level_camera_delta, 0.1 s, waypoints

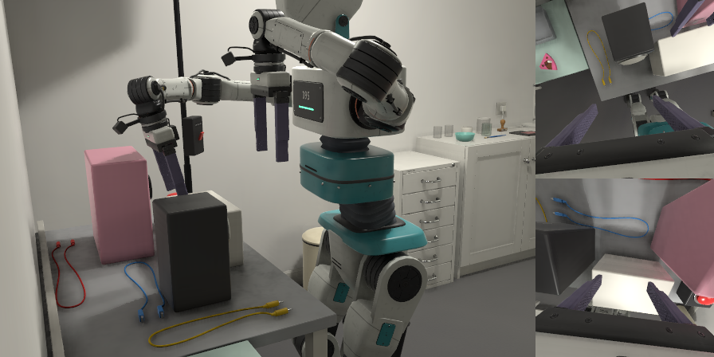R -241 321 1264, 21 97 9, -43 1 90, 104. L 2 196 1094, 0 100 0, -31 0 95, 128. Base. Camera 520, -1 23 97, 100 3 0

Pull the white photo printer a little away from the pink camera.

R487511486499500501500 L500500500500500500500
